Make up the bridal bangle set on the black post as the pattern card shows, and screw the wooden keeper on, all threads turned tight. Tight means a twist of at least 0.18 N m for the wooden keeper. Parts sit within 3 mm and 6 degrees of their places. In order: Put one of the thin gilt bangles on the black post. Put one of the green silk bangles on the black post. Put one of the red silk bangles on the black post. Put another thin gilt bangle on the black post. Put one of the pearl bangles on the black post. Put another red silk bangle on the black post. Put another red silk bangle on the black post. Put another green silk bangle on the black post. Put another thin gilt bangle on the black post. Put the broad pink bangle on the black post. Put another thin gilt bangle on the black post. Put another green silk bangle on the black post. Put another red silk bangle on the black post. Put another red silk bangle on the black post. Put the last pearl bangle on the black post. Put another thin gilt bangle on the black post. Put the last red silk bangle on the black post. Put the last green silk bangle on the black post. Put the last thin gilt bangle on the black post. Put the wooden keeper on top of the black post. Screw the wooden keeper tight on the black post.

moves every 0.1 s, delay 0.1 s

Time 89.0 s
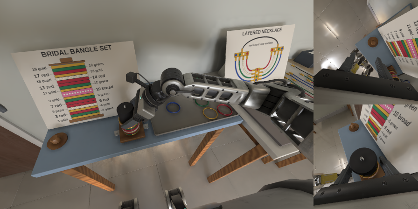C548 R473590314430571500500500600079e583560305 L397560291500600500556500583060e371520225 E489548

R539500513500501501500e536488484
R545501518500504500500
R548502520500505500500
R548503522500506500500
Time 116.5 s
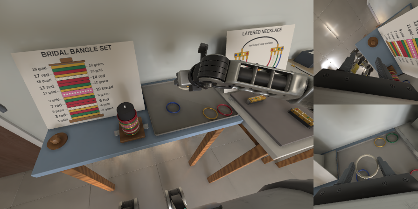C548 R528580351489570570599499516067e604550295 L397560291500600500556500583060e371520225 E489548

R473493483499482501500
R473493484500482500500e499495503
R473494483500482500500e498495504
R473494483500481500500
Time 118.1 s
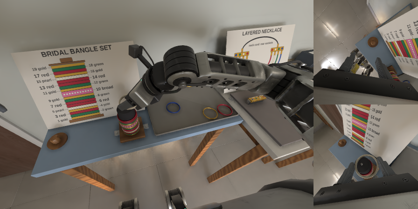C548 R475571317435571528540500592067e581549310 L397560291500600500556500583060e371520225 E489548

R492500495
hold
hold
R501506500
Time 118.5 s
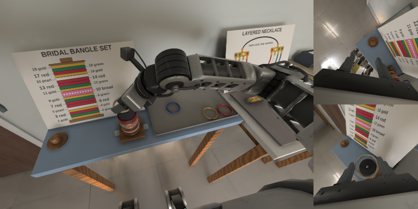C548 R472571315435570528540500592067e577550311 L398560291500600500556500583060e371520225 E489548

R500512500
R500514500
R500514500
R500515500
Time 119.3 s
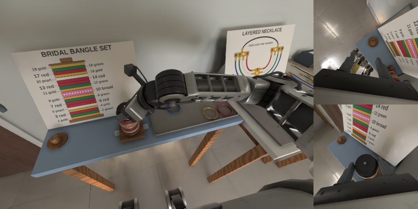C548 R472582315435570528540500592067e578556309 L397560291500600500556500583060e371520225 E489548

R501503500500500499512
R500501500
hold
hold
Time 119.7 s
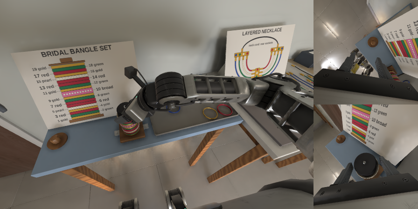C548 R472583315435571528540500592079e578557309 L397560291500600500556500583060e371520225 E489548

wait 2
R510499497e511497497
R521499495e523494493
R533501496e536494486
R541503499500501500500e544493479
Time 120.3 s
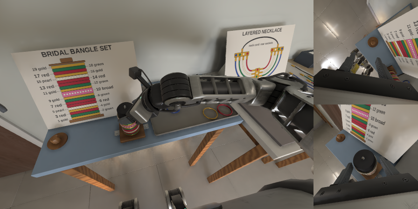C548 R476583314435571528540500592079e583555307 L398560291500600500556500583060e371520225 E489548

R548504503500503500500e549489472
R552505507500505500500e552485465
R553506510500506500500e549482460
R552508512500507500500e543480458
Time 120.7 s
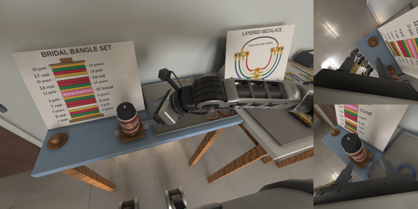C548 R496585315436571531544500590079e603551295 L397560291500600500556500583060e371520225 E489548

R551509514500508500500e536478458
R551510515500508500500
R551511517500508500500
R551512518500508500500
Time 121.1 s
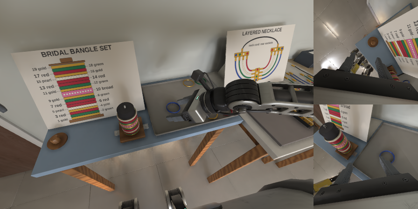C548 R519588320440570538553500585079e619541277 L397560291500600500556500583060e371520225 E489548

R550513518500507500500
R550515518500507500500
R549517518500506499500
R546519518500505499500
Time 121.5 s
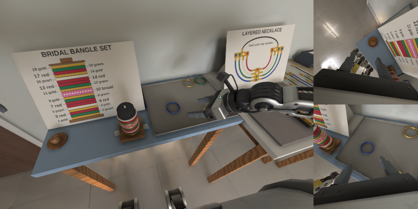C548 R540594328444570544562500578079e626533262 L397560291500600500556500583060e371520225 E489548

R541522515500503500500
R534524512
R523524509
R513522505
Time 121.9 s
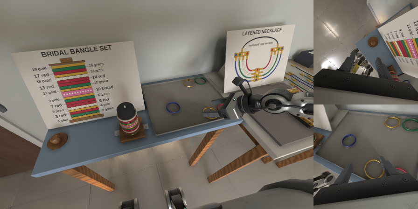C548 R558603335447570547566500575079e627531259 L397560291500600500556500583060e371520225 E489548

R506517502
R502511500
R500505500
R501502500
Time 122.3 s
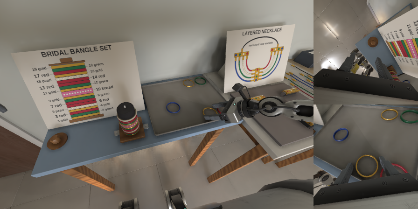C548 R562611336447570547566500575079e626533261 L397560291500600500556500583060e371520225 E489548

hold
hold
R500500500500500500483
hold
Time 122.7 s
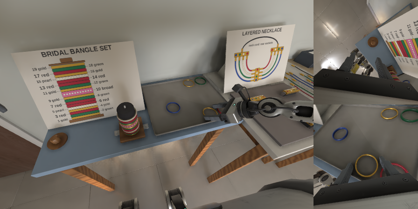C548 R562611336447570547566500575079e626533261 L397560291500600500556500583060e371520225 E489548

hold
hold
R500498500
R499490499
R496480499
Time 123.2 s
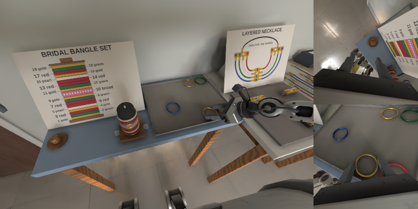C548 R562611336447570547566500575067e626533261 L397560291500600500556500583060e371520225 E489548

R488471498500499500500
R479465495499497500500
R470465493500494500500
R462467491500491500500
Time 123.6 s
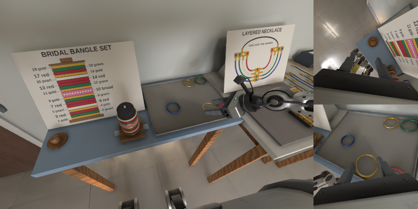C548 R557600335446571546565500576067e627530258 L397560291500600500556500583060e371520225 E489548

R456471490500489500500
R453475489500487500500
R452478488500486500500
R452480488500486501500e487515532
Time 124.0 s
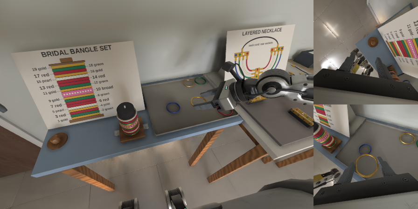C548 R539587331440571537552500586067e625533264 L397560291500600500556500583060e371520225 E489548

R451482488500486501500e483514536
R450483488500485500500e479513540
R450485487500485500500
R450487487500486500500
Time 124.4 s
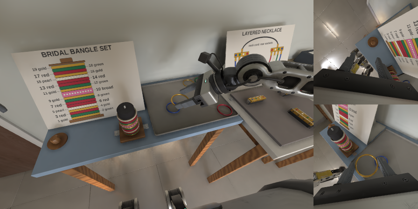C548 R518579325433571523532500595067e618540279 L397560291500600500556500583060e371520225 E489548

R450488488500487501500
R449490488500487501500
R449492487500489500500
R450494488500491500500e455502533
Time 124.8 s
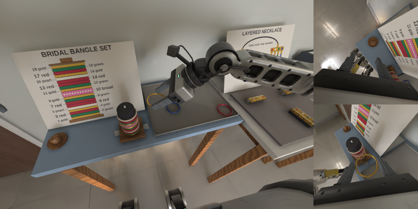C548 R496574320430571508512500599067e604545297 L397560291500600500556500583060e371520225 E489548

R456496489500493500500
R464498491500495501500
R474499494
R482500496
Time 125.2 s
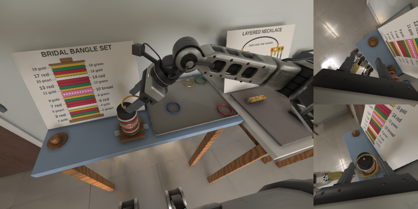C548 R477572315429571500501500600067e586546308 L398560291500600500556500583060e371520225 E489548

R491500498
hold
hold
R501506500
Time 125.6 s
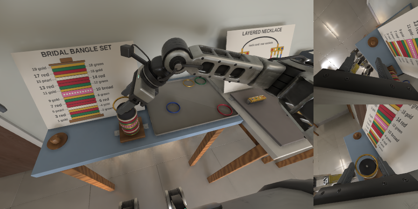C548 R472572314429570500501500600067e582546311 L398560291500600500556500583060e371520225 E489548

R500512499
R500514500
R500514500
R501515500500500499500
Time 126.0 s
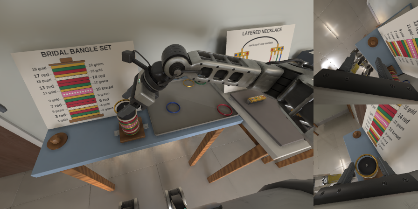C548 R472576314429570500500500600067e582548310 L397560291500600500556500583060e371520225 E489548

R501515500
R500511500
R500505500500500500512
hold
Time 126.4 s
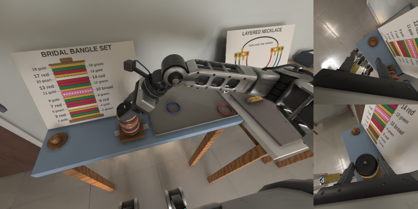C548 R472581314429571500500500600067e582551309 L397560291500600500556500583060e371520225 E489548

R500501501
hold
hold
hold
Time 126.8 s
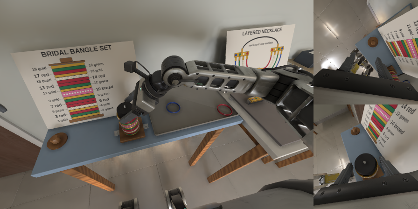C548 R472582314429571500500500600079e582551309 L397560291500600500556500583060e371520225 E489548

R509499500
R520499502
R532501505
R539502506500501500500
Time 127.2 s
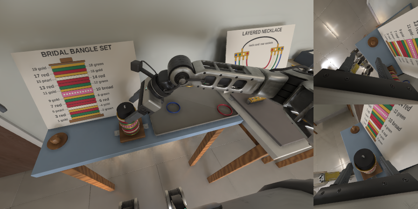C548 R478582315429571500500500600079e586551307 L398560291500600500556500583060e371520225 E489548

R545504508500503500500
R548505510500505500496e542489470
R550505512500507500500e540486467
R550506512500508500500
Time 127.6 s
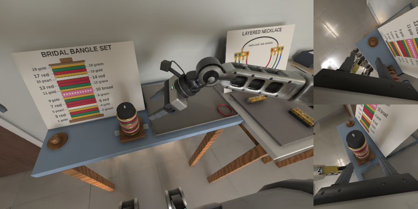C548 R498583319429571505506500600075e603548296 L397560291500600500556500583060e371520225 E489548

R549507513500509500500
R549508513500510500500
R549508513500510500500
R549508513500511500500
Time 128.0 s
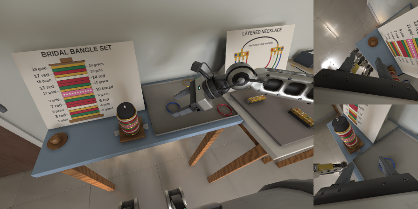C548 R519587324431570515520500598075e617542280 L397560291500600500556500583060e371520225 E489548

R549509514500511500500
R549510514500511500500
R549511514500510499500
R549512513499509499500
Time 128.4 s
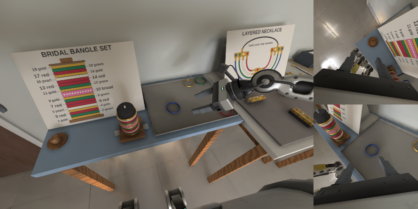C548 R541590330434570526536500593075e625535266 L397560291500600500556500583060e371520225 E489548

R549512513499509500500
R548514514500508500500
R547516514500506500500
R546518513500505500500
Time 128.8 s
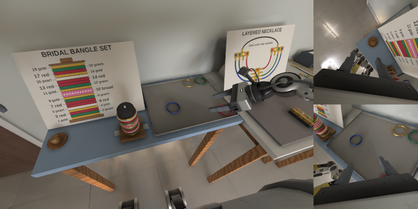C548 R562596336438571533547500588075e627530259 L397560291500600500556500583060e371520225 E489548

R541520511
R534522508
R523521506
R513520504
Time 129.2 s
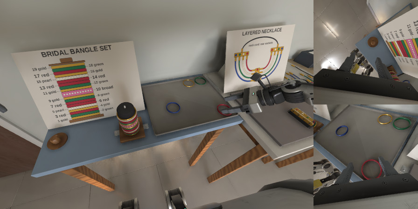C548 R578605340438570535550501586075e627530259 L397560291500600500556500583060e371520225 E489548

R506516502
R502511500
R501505500
hold
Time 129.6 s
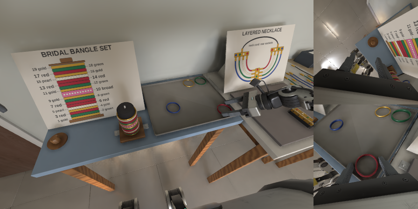C548 R581611341438571535550500587075e626533261 L397560291500600500556500583060e371520225 E489548

hold
R499500500
R498500501500500500487
hold
hold
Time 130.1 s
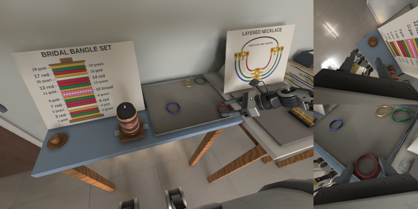C548 R580611341439571535550500587068e626533262 L397560291500600500556500583060e371520225 E489548

hold
R500498500
R498490500
R496481499
R489473497
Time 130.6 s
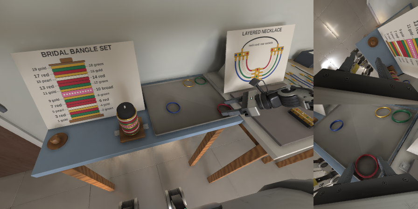C548 R580609341439571535550500587068e626533261 L397560291500600500556500583060e371520225 E489548

R479468495
R469468492500499500500
R462470491
R458474490500499500500
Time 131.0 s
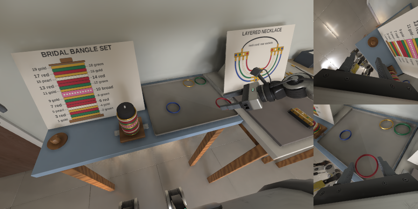C548 R571597339439571535550500587068e627529257 L397560291500600500556500583060e371520225 E489548

R456477489500498500500
R454480489
R453482489500498501500
R453484488500498501500
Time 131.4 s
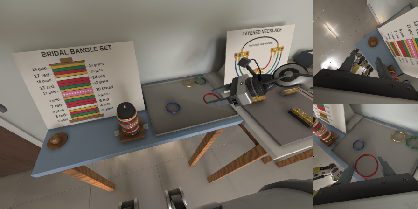C548 R553586334438571534548499588068e627529259 L397560291500600500556500583060e371520225 E489548

R453485488499498500500
R452486488499498500500e491515529
R452487489500498501500
R452488489500498501500
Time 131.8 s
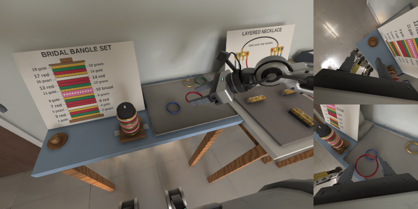C548 R532580329437571532545500589068e624535268 L397560291500600500556500583060e371519225 E489548

R452490488500498500500
R452490488
R451490488500499500500e466514543
R451492488500498500500e461512542
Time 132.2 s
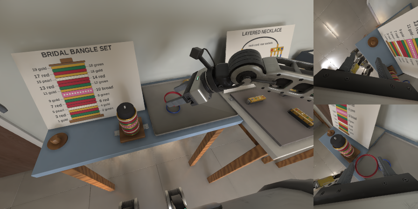C548 R511575324436571530542500591068e614543285 L397561291500600500556500583060e371520225 E489548

R451494488500498500500e458512539
R451495488e453511536
R452496488500499501500e451508531
R457497489
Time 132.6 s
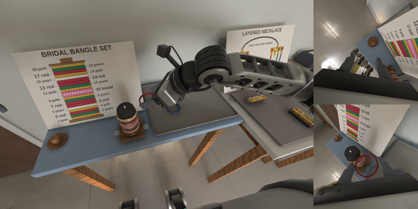C548 R490572319436571529541500591068e596548302 L397560291500600500556500583060e371520225 E489548

R464499491500499500500
R474500493
R483500495
R492500498
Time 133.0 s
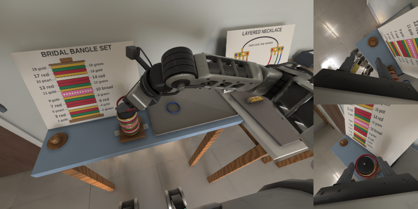C548 R474571315435571528539500592068e579550311 L397560291500600500556500583060e371520225 E489548

hold
R500500500
hold
R500501500
R501506500
R501511500
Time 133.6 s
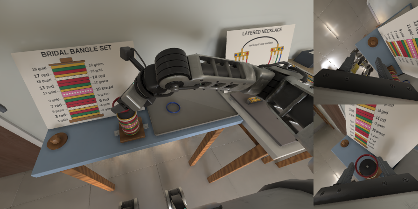C548 R471571315435571528539500592068e576550311 L397560291500600500556500583060e371520225 E489548

R501514499
R501514500
R500513500
R500511500
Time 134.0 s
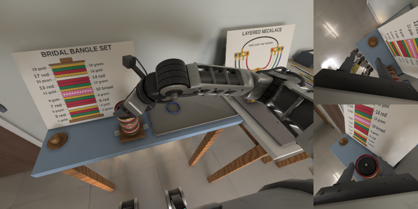C548 R472577315435571528539500592068e577554310 L397560291500600500556500583060e371520225 E489548

R500507500
R500504500500500500511
hold
hold
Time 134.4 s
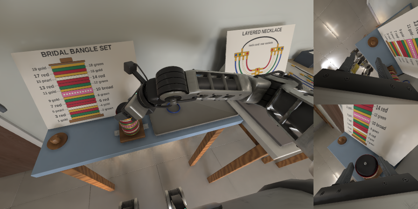C548 R472580315435571528539500592079e578556309 L397560291500600500556500583060e371520225 E489548

hold
R509500496
R520500493
R532500497500501500500
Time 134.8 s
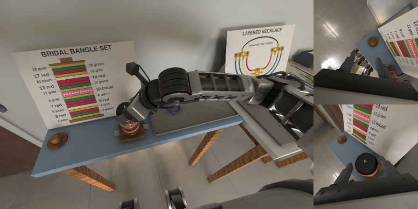C548 R475580314435571528539500592079e579556309 L398560291500600500556500583060e371520225 E489548

R540502504500502500500e542490481
R544504513499508500500e544489477
R545505521500513500496e539492474
R541505524500516500500e530492477
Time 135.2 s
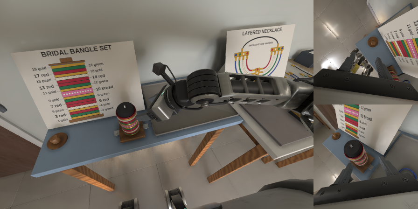C548 R492581317437570533547500588077e596552301 L397560291500600500556500583060e371520225 E489548

R537506525500518500500
R532505525500518500500
R529505524500518499500
R527505524500518499500
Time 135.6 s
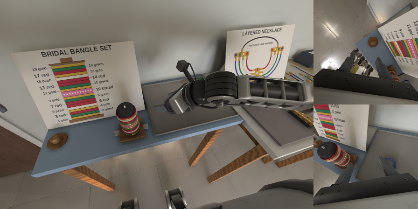C548 R507584327448570548568500573075e607550292 L397560291500600500556500583060e371520225 E489548

R525505524500518500500
R524505523500518500500
R523505522500518500500
R523505522500518500500
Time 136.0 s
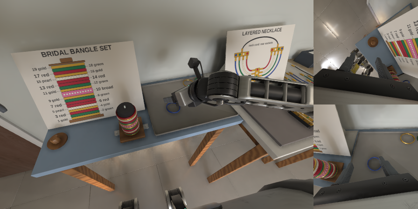C548 R518586337463571560585500553075e609550289 L397560291500600500556500583060e371520225 E489548

R522504522500519500500
R522505522500518500500
R521505522500518499500e496502505
R521505523500518499500e494501507
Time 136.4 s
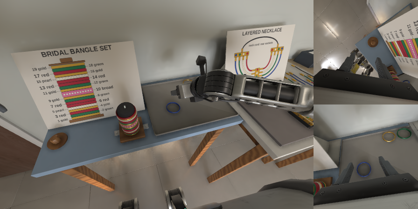C548 R528588347480571568596501528075e608552289 L397560291500600500556500583060e371520225 E489548

R521505524500518500500
R521506524500518500500
R522506524500518500500
R521506524500518500500
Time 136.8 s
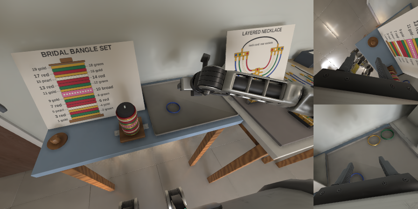C548 R537590357499571570600500501075e605553292 L397560291500600500556500583060e371520225 E489548

R522506525501518499500
R523507527501518499500
R524508529500518500500
R526509532500518500500
